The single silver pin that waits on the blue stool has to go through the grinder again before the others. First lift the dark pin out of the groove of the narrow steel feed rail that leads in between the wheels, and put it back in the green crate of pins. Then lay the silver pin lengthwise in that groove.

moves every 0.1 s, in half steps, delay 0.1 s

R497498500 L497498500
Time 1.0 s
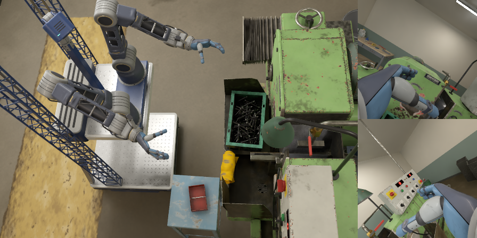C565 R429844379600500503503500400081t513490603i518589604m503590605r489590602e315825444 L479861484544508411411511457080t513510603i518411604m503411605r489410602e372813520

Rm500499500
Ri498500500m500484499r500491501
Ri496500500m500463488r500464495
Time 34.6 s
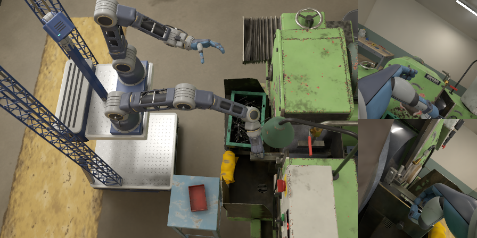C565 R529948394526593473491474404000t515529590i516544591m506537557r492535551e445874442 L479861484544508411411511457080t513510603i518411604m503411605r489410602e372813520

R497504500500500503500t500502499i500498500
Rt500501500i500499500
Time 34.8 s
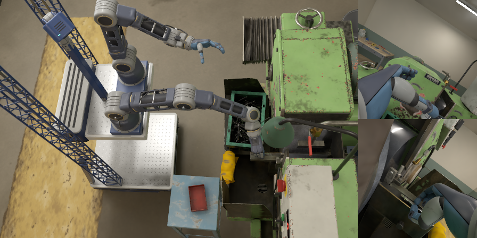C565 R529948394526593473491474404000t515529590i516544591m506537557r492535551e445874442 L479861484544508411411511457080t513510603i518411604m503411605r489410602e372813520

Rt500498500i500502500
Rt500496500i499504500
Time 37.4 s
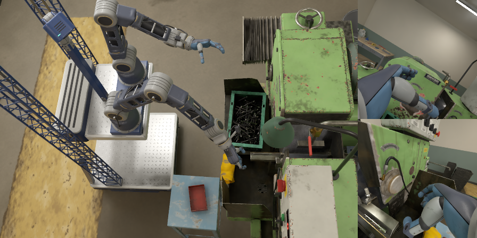C565 R505929384565576499499499400039t512504596i512574597m506537562r492534555e423839438 L479861484544508411411511457080t513510603i518411604m503411605r489410602e372813520

R494494498501500496500
hold
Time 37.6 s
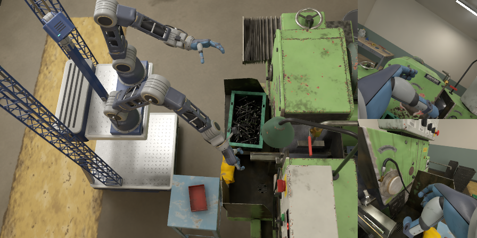C565 R504929383566575500500500400039t512504596i512574597m506537562r492534555e420838435 L479861484544508411411511457080t513510603i518411604m503411605r489410602e372813520

hold
hold
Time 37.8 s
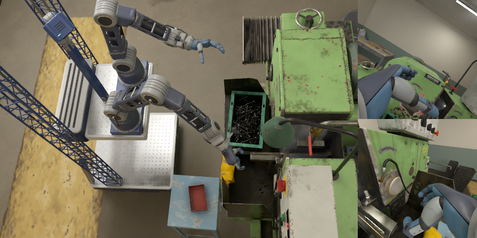C565 R504929383567574500500500400039t512504596i512574597m506537562r492534555e420838435 L479861484544508411411511457080t513510603i518411604m503411605r489410602e372813520

hold
hold
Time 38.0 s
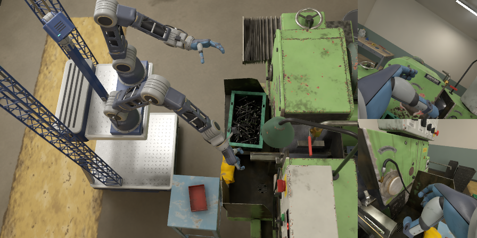C565 R504929383567574500500500400039t512504596i512574597m506537562r492534555e420838435 L479861484544508411411511457080t513510603i518411604m503411605r489410602e372813520

R497498500
hold
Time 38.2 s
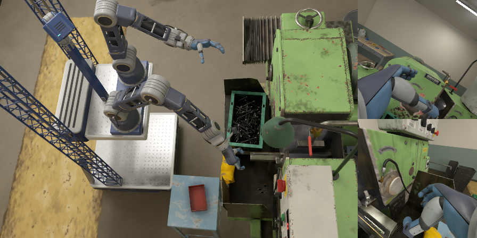C565 R504929383567574500500500400039t512504596i512574597m506537562r492534555e420838435 L479861484544508411411511457080t513510603i518411604m503411605r489410602e372813520

hold
hold
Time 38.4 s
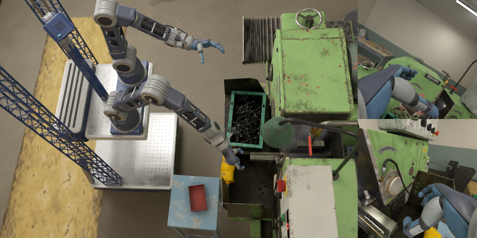C565 R504929383567574500500500400039t512504596i512574597m506537562r492534555e420838435 L479861484544508411411511457080t513510603i518411604m503411605r489410602e372813520

hold
hold
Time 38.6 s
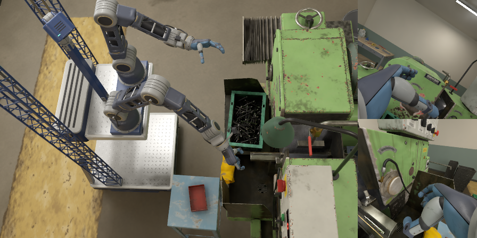C565 R504929383567574500500500400039t512504596i512574597m506537562r492534555e420838435 L479861484544508411411511457080t513510603i518411604m503411605r489410602e372813520

hold
hold
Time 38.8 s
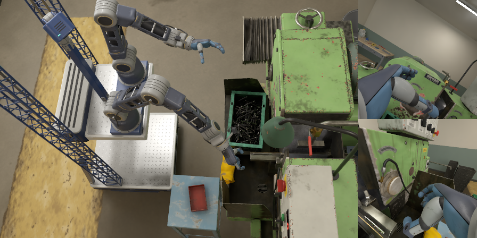C565 R504929383567574500500500400039t512504596i512574597m506537562r492534555e420838435 L479861484544508411411511457080t513510603i518411604m503411605r489410602e372813520

hold
hold
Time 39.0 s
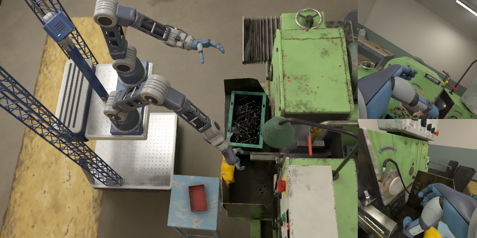C565 R504929383567574500500500400039t512504596i512574597m506537562r492534555e420838435 L479861484544508411411511457080t513510603i518411604m503411605r489410602e372813520

done
